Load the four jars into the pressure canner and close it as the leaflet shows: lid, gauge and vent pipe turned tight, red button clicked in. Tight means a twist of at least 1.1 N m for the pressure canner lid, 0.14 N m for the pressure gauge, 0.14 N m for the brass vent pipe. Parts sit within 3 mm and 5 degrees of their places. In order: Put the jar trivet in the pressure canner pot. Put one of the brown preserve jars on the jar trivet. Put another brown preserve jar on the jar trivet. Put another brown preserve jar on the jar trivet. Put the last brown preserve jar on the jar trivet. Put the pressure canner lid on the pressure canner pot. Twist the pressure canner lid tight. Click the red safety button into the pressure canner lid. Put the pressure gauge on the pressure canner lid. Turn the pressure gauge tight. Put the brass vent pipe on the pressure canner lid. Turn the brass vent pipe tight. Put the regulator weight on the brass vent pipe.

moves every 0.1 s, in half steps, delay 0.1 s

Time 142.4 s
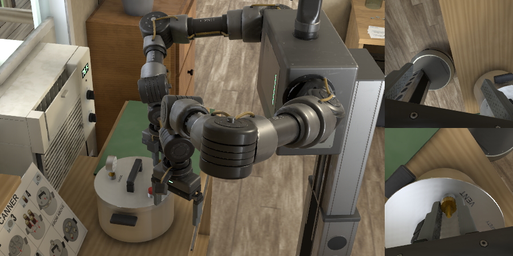C534 R476787619500600500565500424023e472694674 L492741515500600500420500559110e516652463

R500502500500572500500
R500502500500530500500
hold
hold
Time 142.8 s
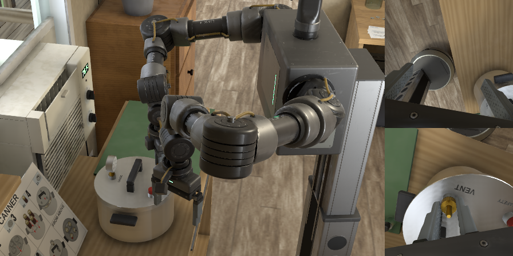C534 R476787619500600500537500407023e473696675 L492741515500600500420500559110e516652463

R500502500500498500515
hold
hold
hold
R502500500500492500500e498490500
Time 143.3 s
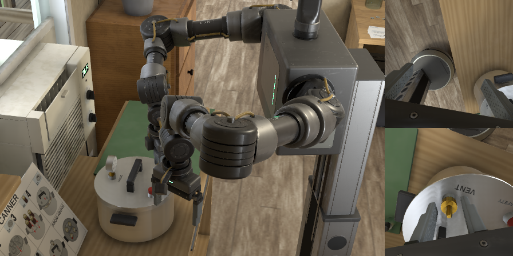C534 R476788619500600500537500407038e473696675 L492741515501600500420500559110e516652463

R502498500500452500500
R500498500500406500500
R500500500500382500500
R500500500500378500500e495474492
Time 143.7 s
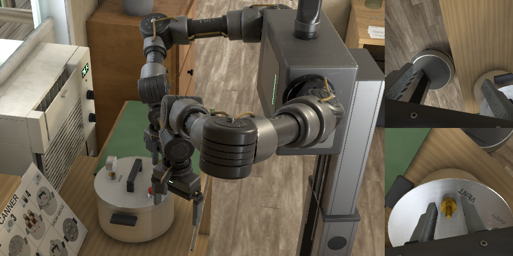C534 R476788619500600500573500432038e472694674 L492741515500600500420500559110e516652463

R500500500500378500500
R498498500500378500500
R500498500500378500500
R500498500500378500500e497474488
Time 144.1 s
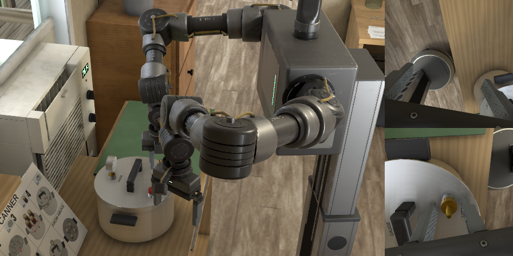C534 R476788619500600500599500514038e472689672 L492741515500600500420500559110e516652463

R502500502500380500500
R500500500500378500500
R500500500500378500500e499478484
R500500500500378500500
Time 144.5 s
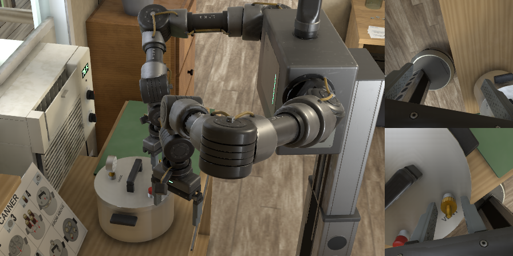C534 R476788619500600500543500590038e471683669 L492741515501600500420500559110e516651463

R500500500500378500500
R500500502500378500500
R500498500498378500500e500494498
R500498500498380500500
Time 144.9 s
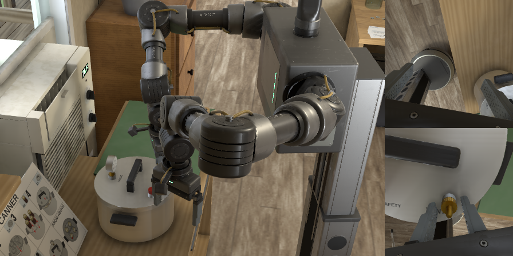C534 R476787619500600501468499595038e471680666 L492741515501600500420500559110e515651463

R502500500500378500500e498498500
R500498500500378500500e500498500 Le500500500
R500500500500378500500
R498498500500378500500e498500500
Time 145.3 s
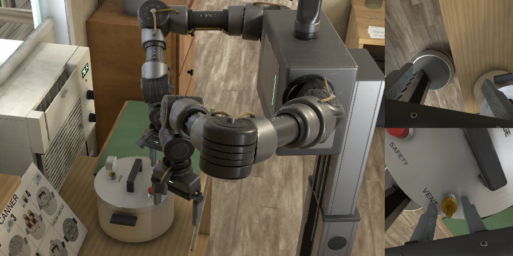C534 R476787619500600500406500535038e471680666 L492741515500600500420500559110e516652463

R500500502500378500500
R500500502500386500462e498508506
R500500500500428500500
R502502500500472500500
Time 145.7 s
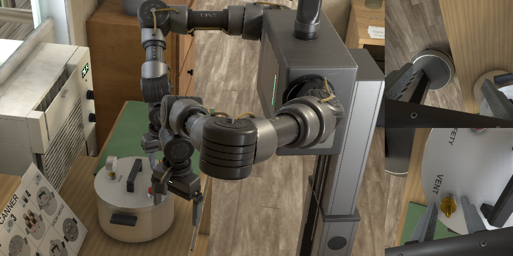C534 R476787619500600500411500455038e471679667 L492741515500600500420500559110e516652463

R500500500
hold
hold
R500500500500508500500
R500500500500550500500
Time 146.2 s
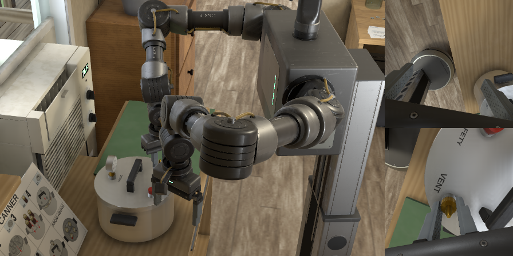C534 R476787619500600500413500451024e471680667 L492741515500600500420500559110e516652463

R500500500500594500500
R500500500500616500500
R500500500500622500500
R500500500500622500500
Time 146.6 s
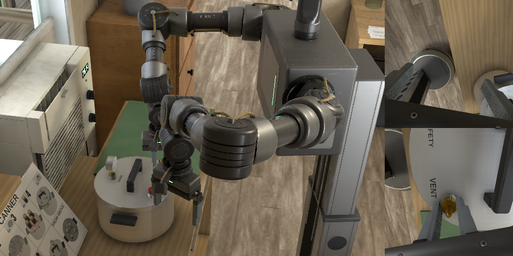C534 R476787619500600500401500515024e471685670 L492741515501600500420500559110e516652463

R500500500500620500500
R500500500500622500500
R500500500500622500500
R500500500500622500500e503516510
